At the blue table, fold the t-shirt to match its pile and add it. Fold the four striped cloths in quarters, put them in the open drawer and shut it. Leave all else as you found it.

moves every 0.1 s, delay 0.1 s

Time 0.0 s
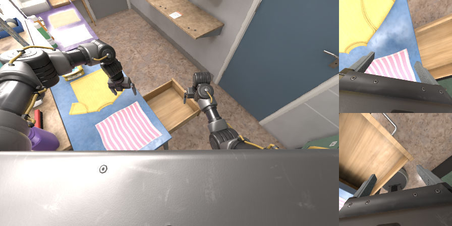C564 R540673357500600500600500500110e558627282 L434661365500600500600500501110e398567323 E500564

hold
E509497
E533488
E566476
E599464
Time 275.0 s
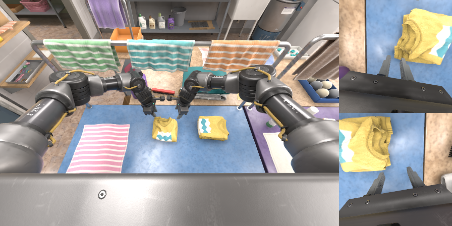C558 R515672359480598505486492599068e574574328 L478672358520598505486508401026e418577325 E500558

R514495488501488499500 L499498479501510502500
R514496486501488499500 L501499477501510501500
R512497485501489499500 L503501476500511501500
R509498483501488499500 L505502475500511501500
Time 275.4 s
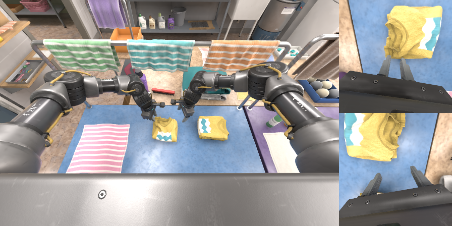C558 R520670354481598503469491595079e580571328 L478671349519598503471509405026e415576325 E500558

R507499483501488499500 L506503476501511501500
R505499482501488500500 L506505477501510501500
R504500481501488500500 L506506480501510502500
R503500481501488499500 L507507484501511502500
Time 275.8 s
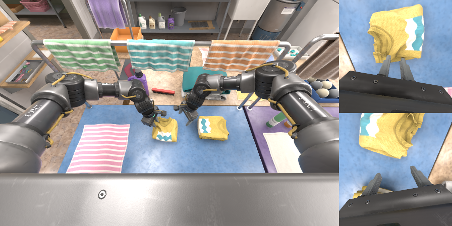C558 R523669347481598502454489588079e585569327 L481673339517598502457509410026e415577324 E500558

R503500482501488499500e502495501 L507510487501511501500
R502499483501489499500 L506513490500511501500
R501500485501488499500 L504515493500510501500e512504501
R500500487501488499500 L504515495501510501500
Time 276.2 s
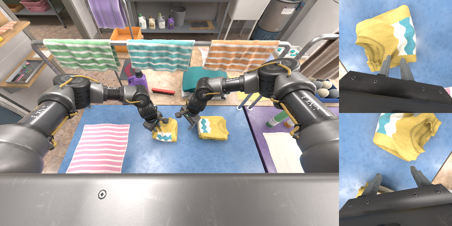C558 R524669339482598501439488579079e587568327 L483677334515599500443509418026e419579324 E500558

R501500491501491499500 L503512499501508501500
L501507505
R500500499500499500500 L500503510
L499502513
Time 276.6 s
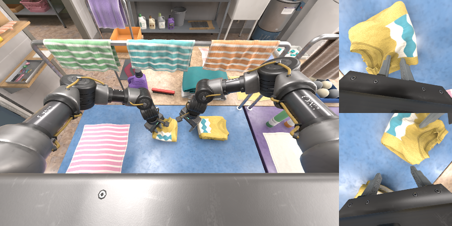C558 R524669336483599500431488572079e587567328 L484681335514599500436509424026e422581325 E500558

L499501515500501500500
L498501516
L498501517
L498500518
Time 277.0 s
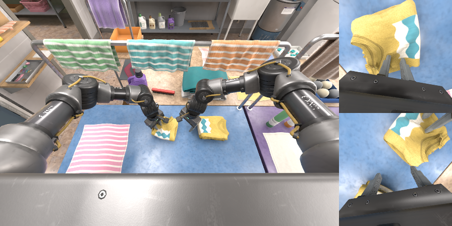C558 R524669336483599500431488572079e587567328 L483682341514599499435509424026e424580325 E500558

L499500520
L499500522
L499500522
L498499522
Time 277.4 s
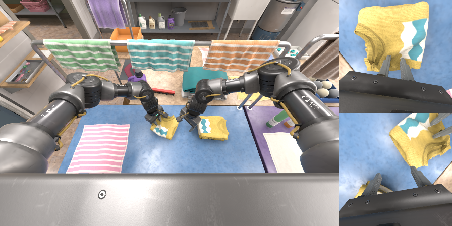C558 R524669336483599500431488572079e587567328 L483682349514599499435509424026e427579326 E500558

L498500521
L497500519
L495496517
L494489515
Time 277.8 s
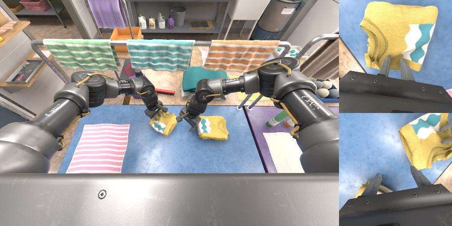C558 R524669336483599500431488572079e587567328 L482682358514599499435509424026e432579326 E500558

L492485512
L490484507
L489486502
L488487499
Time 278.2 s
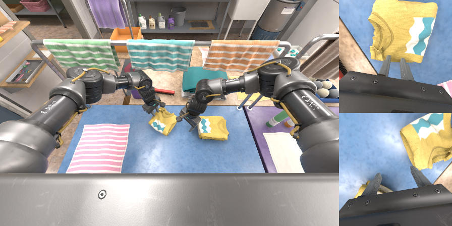C558 R524669336483599500431488572079e587567327 L478676362514599499435509424026e430575327 E500558

L487488499
L486489498
L486491497
L486492497
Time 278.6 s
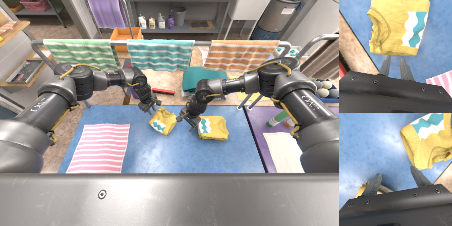C558 R524669336483599500431488572079e587567328 L473671361514599500436509424026e423572328 E500558

L487493496
L486494495e486492500
L490495496
hold
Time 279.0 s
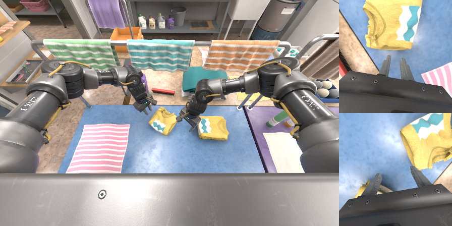C558 R524669336483599500431488572079e587567328 L467669360514599500436509424026e417569327 E500558

L499499499
L500500500
hold
R499500500500499500496 L499500499500499500520
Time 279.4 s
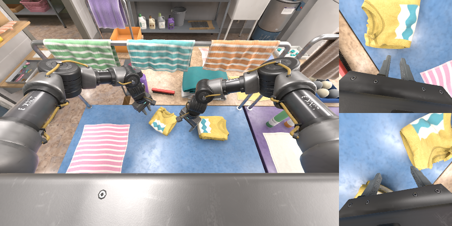C558 R524669336483599500431488572079e587567328 L467668359514599499435509424026e415568327 E500558

R496499501501498499500 L495499496499497499500
R492499503501498498500 L490498493499494498500
R487500504501498498497 L485497490498492498500
R485500506501497498500 L483497487498492497500
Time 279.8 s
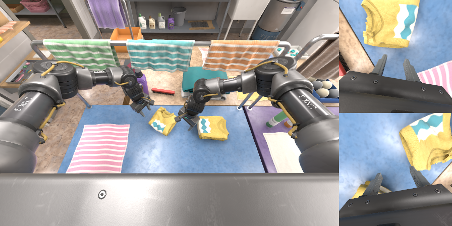C558 R522669337484599500430489570072e584567328 L464668357516599499440509420046e412568327 E500558

R483500507501497497500 L482496485498493497500
R482500508501497497500 L482496482498493497500
R480500508502497498500 L482496480498493498500
R479500509502497498500 L483497479498492498500
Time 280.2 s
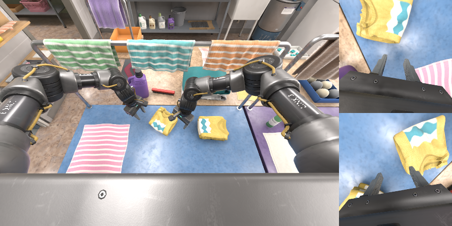C558 R515670340488599501426490567072e575567329 L457666351520598499449509414046e401568323 E500558

R478500509501497498500 L484496477498492497500
R477500510501497498500 L486497476498493497500
R475501511502498498500 L489497475498493497500
R474502511502497498500 L493498474498492498500
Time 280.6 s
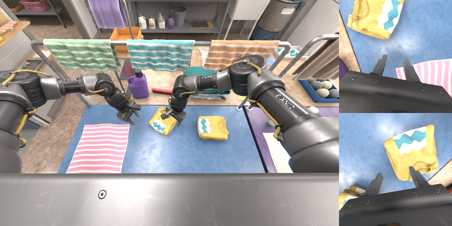C558 R506670344491600502423491564072e564567330 L451665342523597498459508409046e389569316 E500558

R475505511501497497500 L497499473498492498500
R475507512501497497500 L500500473498493497500e485503488
R479509510502498498500 L502500473498493497500
R483510508502497498500 L503500474498493497500
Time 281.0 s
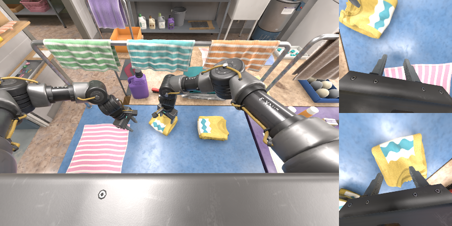C558 R495672349494600504421493560072e549569328 L449664331527596499470507405046e381570311 E500558

R490512504501497498500 L504500476498492497500
R495514502501497498500 L506500477498492498500
R499516501502497498500 L507500479498493498500
R500516501502497498500e491517491 L508500481498493497500
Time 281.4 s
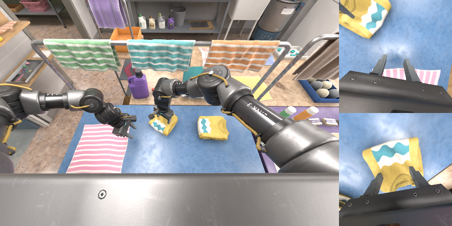C558 R492677351497600505418495557072e539573324 L451664321530595500481506402046e377572306 E500558

R500515500501498498500e491518491 L507500484498493497500
R500513500501498498500e492515491 L506500487498493498500
R499508500 L504500492
R500503500501499499500 L502500497499498499500
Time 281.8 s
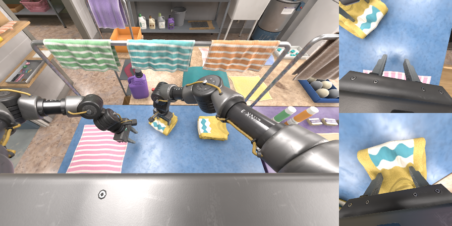C558 R491683351500600506416496554072e535579321 L454665315533594500491503401046e375575303 E500558

hold
hold
hold
R501501500499500500500
R501501499497500500500
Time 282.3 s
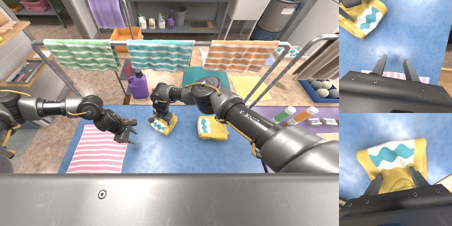C558 R491683351501600507416497553072e534580320 L454665314534594500491503400046e374576303 E500558

R501501498495500500500
R501501498494501500500
R501501495496503500500
R501501490498506500500
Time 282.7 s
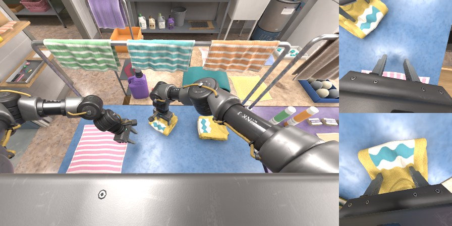C558 R492683351501600501416500554072e531580319 L454665314534594500491503400046e374575303 E500558

R502501485499508500500
R504501483500509500500
R504501482500510500500
R505501481500510500500
